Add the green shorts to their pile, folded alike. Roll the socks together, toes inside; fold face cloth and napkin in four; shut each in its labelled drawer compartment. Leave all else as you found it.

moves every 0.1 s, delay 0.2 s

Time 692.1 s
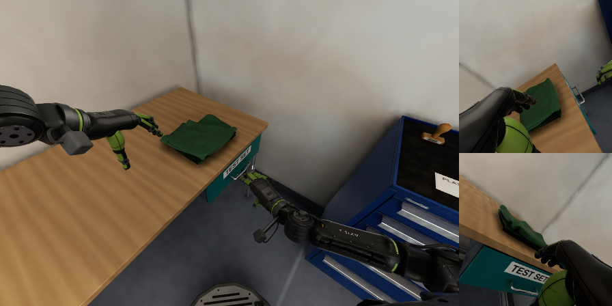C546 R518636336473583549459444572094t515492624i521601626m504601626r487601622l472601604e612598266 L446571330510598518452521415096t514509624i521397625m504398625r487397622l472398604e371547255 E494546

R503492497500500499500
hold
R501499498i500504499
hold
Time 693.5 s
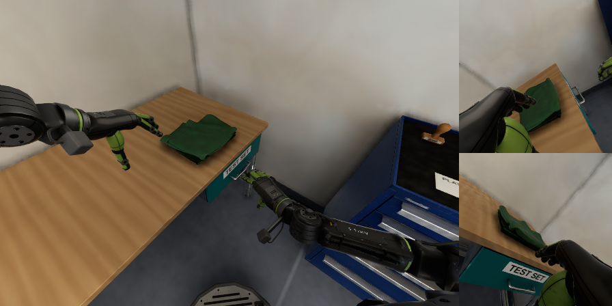C546 R521631334474585547459447574096t515489623i521604625m504604626r487605622l472603603e615595266 L446571330510598518452521415096t515510624i521397625m504395625r487395622l472400605e371547255 E494546

R500499499
done
